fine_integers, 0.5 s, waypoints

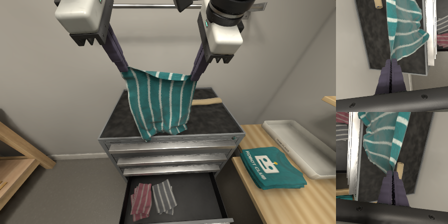R 498 -109 1240, 49 5 -87, 87 1 49, 3. L 499 110 1273, 49 -5 -87, -87 0 -50, 2. Base. Head -3 40. Camera 155 -4 1380, 77 -4 -64, -5 -100 0
49805,-10882,123980,19289,19696,5613,262,49881,10993,127290,-19357,19601,-5651,186,0,0,0,-524,6971

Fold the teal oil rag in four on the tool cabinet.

52837,-10879,121074,19339,19750,5541,325,52817,10953,124404,-19419,19664,-5559,291,-26,-1,0,-522,6980
